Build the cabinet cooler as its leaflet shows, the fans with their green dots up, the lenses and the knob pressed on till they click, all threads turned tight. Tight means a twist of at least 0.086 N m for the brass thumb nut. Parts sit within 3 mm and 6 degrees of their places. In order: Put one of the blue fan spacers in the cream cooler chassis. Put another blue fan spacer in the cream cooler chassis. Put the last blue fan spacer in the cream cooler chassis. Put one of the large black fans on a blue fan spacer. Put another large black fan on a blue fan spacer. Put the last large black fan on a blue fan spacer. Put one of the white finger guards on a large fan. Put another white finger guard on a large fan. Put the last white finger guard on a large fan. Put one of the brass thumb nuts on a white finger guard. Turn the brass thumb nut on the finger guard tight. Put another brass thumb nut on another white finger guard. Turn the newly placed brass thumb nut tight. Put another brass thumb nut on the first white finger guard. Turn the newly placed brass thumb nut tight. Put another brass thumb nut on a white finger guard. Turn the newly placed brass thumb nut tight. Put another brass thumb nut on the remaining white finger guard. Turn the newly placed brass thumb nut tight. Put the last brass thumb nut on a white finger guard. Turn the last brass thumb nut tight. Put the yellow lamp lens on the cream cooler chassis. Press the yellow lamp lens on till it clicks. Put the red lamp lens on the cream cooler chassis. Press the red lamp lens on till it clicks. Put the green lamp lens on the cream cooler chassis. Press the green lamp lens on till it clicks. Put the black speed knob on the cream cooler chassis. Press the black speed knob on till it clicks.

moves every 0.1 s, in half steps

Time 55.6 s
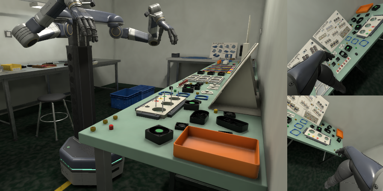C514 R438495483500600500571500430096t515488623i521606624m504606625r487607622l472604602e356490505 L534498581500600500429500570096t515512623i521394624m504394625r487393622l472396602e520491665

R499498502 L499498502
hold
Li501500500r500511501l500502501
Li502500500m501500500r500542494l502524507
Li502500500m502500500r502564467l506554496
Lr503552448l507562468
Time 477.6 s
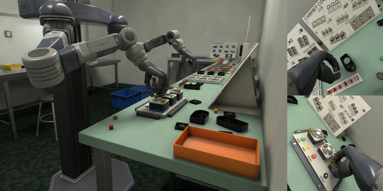C514 R512548443500600500600500494010t510534623i524555624m506563626r490541557l478541552e430515392 L568540554500600499411500546022t516472625i524435625m506435625r490460566l478460559e492512620

Rt500499500i500503500
R499498494m500499500
R498500496500482500500e487488494
R496500499502448501500
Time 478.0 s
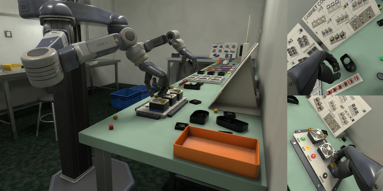C514 R512548443500600500600500499013t510533623i524558624m506564626r490541557l478541552e428514391 L568540554500600499411500547022t516472625i524435625m506435625r490460566l478460559e492512620

R496500499502422501500
R497498498500412500500
R499498497501412498500i500501500
R501498498502428497500t501500500r500500502l501499502e518496502
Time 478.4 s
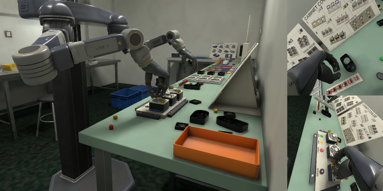C514 R512548442499600499582502557013t510533623i524559624m506563626r490541557l478541552e426513390 L568540554500600499411500546022t516472625i524435625m506435625r490460566l478460559e492512620

R500498500501462498500l501500501
Ri500501500l501500501
hold
Rl500500501
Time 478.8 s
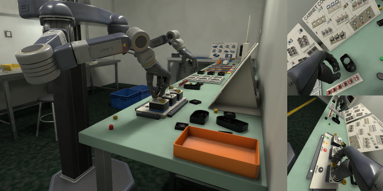C514 R512548442500600499571501570014t511533623i524560624m506563626r490541559l479540553e427513390 L568540554500600499411500546022t516472625i524435625m506435625r490460566l478460559e492512620

R500498500t502499501i500501501r500500502l500499502
Rt503498501i499502501m500500499r500500504l500499504
Rt504502501i499497501m500494499r500499507l500499505
Rt502504500i500495500
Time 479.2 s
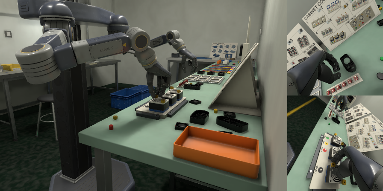C514 R512547442500600499571501570013t514532624i524560626m506560625r490540565l478539558e427512390 L568540554500600499411500546022t516472625i524435625m506435625r490460566l478460559e492512620

Rt501504500i500495500
Rt500504500m501500500
Rt501506498i499496498m500497498r500501499
Rt502514495i498492497m500493496r500500497l501500498
R498500499500518500500t502514495m499492496
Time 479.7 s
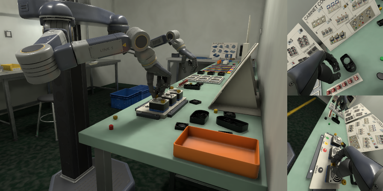C514 R512547442500600499571501570008t515535624i524558625m506558625r490540565l478539559e427512391 L568540554500600499411500546022t516472625i524435625m506435625r490460566l478460559e492512620

R497500501500556500500m500493497r500500497l501501497e481510499
R497500501500586500500r500500497e490548515
R497500501500600500500t502514495i498492497r500500497l501500498e516590540
R498500499498596499500t505516494m499491496r500500497l500500498e537588549
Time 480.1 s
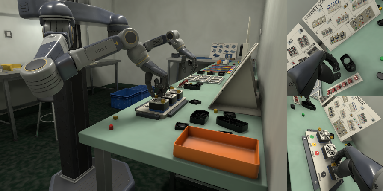C514 R512548443499600500599501512006t510537623i523555625m507560625r491540561l479540555e427523395 L568540554500600499411500546022t516472625i524435625m506435625r490460566l478460559e492512620

R498498496498560499500t508517494i498492497m499488495r500500497l500500498
R499498494498522499500t511518493m499487494l500500498
Rr500501497l500501498
Rt512518494l500501498
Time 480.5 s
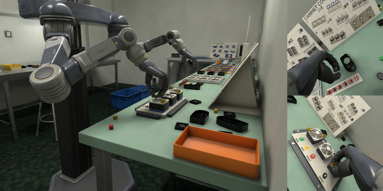C514 R512548442500600500600500494004t511537623i524557625m506556624r491540558l479540553e430529398 L568540554500600499411500547022t516472625i524435625m506435625r490460566l478460559e492512620

Rt511516494i498490496m499492497
Rm499494498r499501499l500501499
R498500503t510515495i498490496m500496498l500501499
Rt510514495r499501499
Rt510513496i497491497m500498499r500502499
hold
Rt510513496i497490496
Rt510513496i498490496
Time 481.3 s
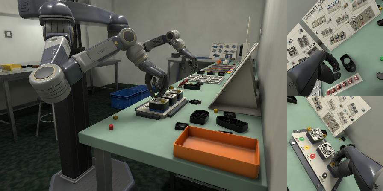C514 R512548442500600499600500494005t513536623i524558626m506555624r490543556l478542551e430528398 L568540554500600499411500547022t516472625i524435625m506435625r490460566l478460559e492512620

R498500503502528501500
R498500503502574501500i498491497
R498500503500596500500
R498500503498594499500t504513495m500494498e587498540
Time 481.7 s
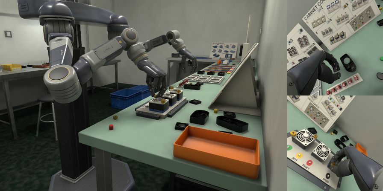C514 R512548443500600501588501452005t519537624i524556625m506559625r490543556l478542551e441529403 L568540554500600499411500546022t516472625i524435625m506435625r490460566l478460559e492512620

R497500501497582501500t501513495i498492497m500490496e580476528
R494500498499550502500m500488495e550472512
Rt499512496
Rt497511496m499486494
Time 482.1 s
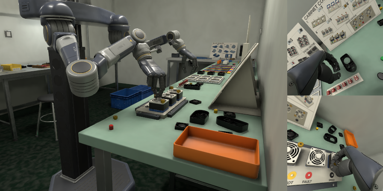C514 R513548443500600500562500422002t521540623i523553624m506560626r490543556l478542551e452526406 L568540554500600499411500546022t516472625i524435625m506435625r490460566l478460559e492512620

Ri499496498m499487494
Rt497508497i499497499m500491497
Rt499503499i500499500m501498499
R493500496500500500500t500499500i500501500m501501500
Rt500498500i500502500m500502500
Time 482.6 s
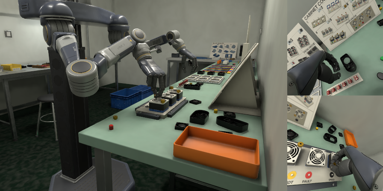C514 R512547443500600500562500422004t522539623i524554624m506561626r490543556l478542551e452525406 L568540554500600499411500546022t516472625i524435625m506435625r490460566l478460559e492512620

Rt500496500i500503500m500503500
Rt499497500i500505500r500499501l500500501
Rt498497500i499505500r500499503l501499503
Rt497497501m501500500r500498505l501499504
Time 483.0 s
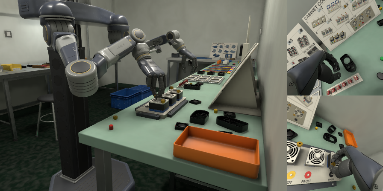C514 R512547443500600500562500421012t520535623i524560625m506563626r490542558l478541553e452526406 L568540554500600499411500547022t516472625i524435625m506435625r490460566l478460559e492512620

R498500499500492500500t496497501i499502501r500499505l501499504
R498500499500452500500r500499504l501499504e459484465
R498500499502412501500t498499501r500499503l501499503
R497500498502394501500t498499500i500501500m500501500r500499503e397490449
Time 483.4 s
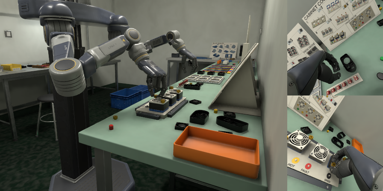C514 R512548443498600500590501456015t517532624i523561626m507563626r491540563l479540558e443524400 L568540554500600499411500547022t516472625i524435625m506435625r490460566l478460559e492512620

R497500498503390499500l500499502
R498498499501394498500t499499500r499500502
R500496500502402497500t499499500
R501496498502432497500e473490489
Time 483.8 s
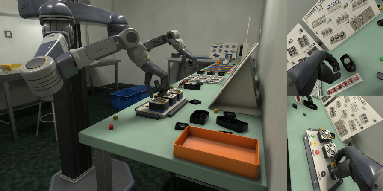C514 R512548443498600499597502523016t516531624i524562625m507563625r490540565l478539559e427522394 L568540554500600499411500546022t516472625i524435625m506435625r490460566l478460559e492512620

R501496498502472497500
hold
hold
R497498501t500501500i500498500m500498500
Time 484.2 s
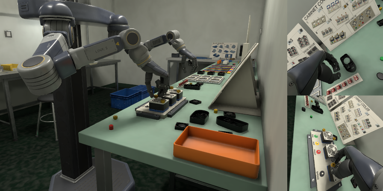C514 R512548442500600500594501534017t515531624i524562625m507563625r490540566l478539559e426521393 L568540554500600499411500546022t516472625i524435625m506435625r490460566l478460559e492512620

Rt500505500i500495500m500495500
Ri500495500m500494500
Rt500504500i500496500
Rt500505499i500497499m500498499
Rt501513495i499494497m499495496r500501498l501501498
Rt502519492i498491496m499492495r500500497
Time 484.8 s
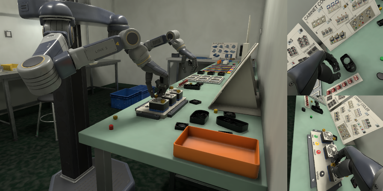C514 R512547442500600500594500534009t515534625i524558626m507558626r490540566l478539559e426521393 L568540554500600499411500546022t516472625i524435625m506435625r490460566l478460559e492512620

R497500501500530500500t502518493i498492497m499493496l501501497e506518509
R497500501500570500500t503519493i498491497m500492497r500500497
R497498501500596500500m500491496r500500497l500500498
R499498502497606501500t505519493l500500498
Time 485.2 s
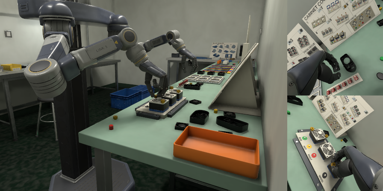C514 R512548443499600500600501490006t513536623i524557625m506558625r490540562l479540556e431524396 L568540554500600499411500546022t516472625i524435625m506435625r490460566l478460559e492512620

R499498502498584499500t505520492i498490496m499490495r500501497l500500498
R498498499498540499500t507519493m499489495l500501498
Rt509519493i498493497r500501497l500501498
R497498498500502500500
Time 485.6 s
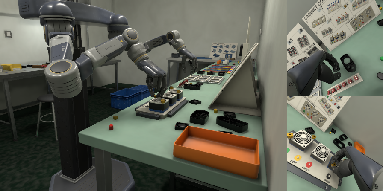C514 R512548443500600500589500454005t511537623i524555624m507559625r490541558l478541553e440525400 L568540554500600499411500546022t516472625i524435625m506435625r490460566l478460559e492512620

Rt510518493i498494498r500501498l500501498
hold
Rt505509498i499497499m499494498
Rt499500500i500499500m500499500r500499501l500499501
Rt500498500i500501500m500501500
Rt500497500i500503500m500503500
Rm500503499
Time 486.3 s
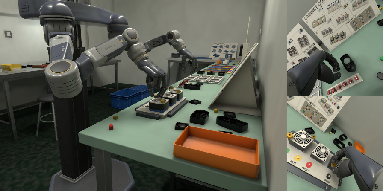C514 R512548443500600500589500454008t510535623i524556625m507560626r490541558l478541552e440525400 L568540554500600499411500546022t516472625i524435625m506435625r490460566l478460559e492512620

hold
Ri500501500m500501500
Ri500501499
R498500499500476500500e477492487
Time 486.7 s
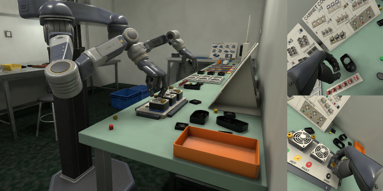C514 R512548443500600500590500456013t510533623i524559624m507563625r490541558l478541553e440525400 L568540554500600499411500546022t516472625i524435625m506435625r490460566l478460559e492512620

R498500499499430502500
R497498498500426500500t501499500i500501501r500500502l501500502
R497496498502462497500t503498500i500502501l501498503
hold
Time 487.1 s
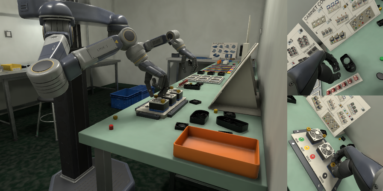C514 R512547442500600500600500493015t512532623i524561625m507563625r490541560l478540555e430524396 L567540554500600499411500547022t516472625i524435625m506435625r490460566l478460559e492512620

R499500502500498500500r500500502l500499502
Rt502503501i500497501m500495500r500500506l500500505
Rt502503501
Rt502503501i500496500m500495500r500500504l501500503
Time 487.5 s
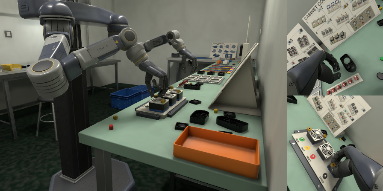C514 R512548443500600500600500494011t514533624i524559626m507559626r490541565l478539559e430524396 L568540554500600499411500546022t516472625i524435625m506435625r490460566l478460559e492512620

Rt501500500i499499500m500499500
Rt501507498i499496499m499496498l501500499
Rt501513496i499494498m499494497r500500497l500500497
Rt501515495i499493497m499493496l501500497
Ri499493497m500493497r500500497
R497500501500524500500m500494498r500500497l501501497
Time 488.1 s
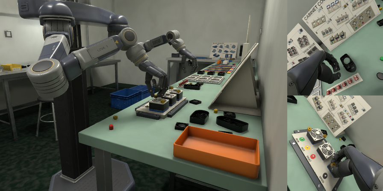C514 R512548443499600500600501493006t515535624i524557625m506557624r490540563l479539557e430524396 L568540554500600499411500546022t516472625i524435625m506435625r490460566l478460559e492512620

R497500501500568500500i498493498e556498517
R499500502500598500500t501514495i498492497m500493497r500500497
R499500502498608499500t503515495i498492497m500491496r500500497l500500498e606490543
R497498501498586499500t505516494i498492497l500500498e585474531
